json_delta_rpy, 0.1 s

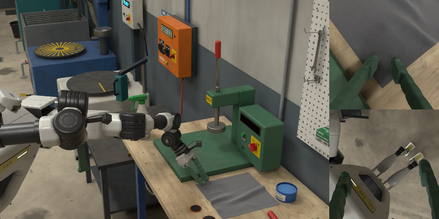R 473 -18 1383, -34 41 -85, 67 -53 -52, 124. L 673 616 931, 64 0 -77, -1 -100 0, 23. Camera 1227 -984 2064, -38 82 -42, 91 42 -1

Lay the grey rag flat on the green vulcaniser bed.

{"left": {"position": {"x": 0.3, "y": 0.2, "z": -1.6}}}
